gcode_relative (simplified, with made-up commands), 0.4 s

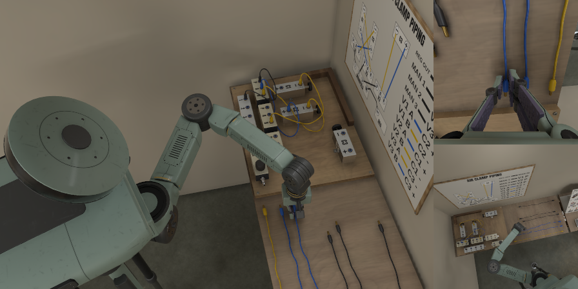R 644 -78 23, 2 5 -100, -91 42 1, 11. Base. Camera 244 -646 1326, 19 58 -80, 88 -45 -12

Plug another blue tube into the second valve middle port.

G91 G1 X15.7 Y36.6 Z81.2 A-7.2 B3.2 C11.7 S0.3
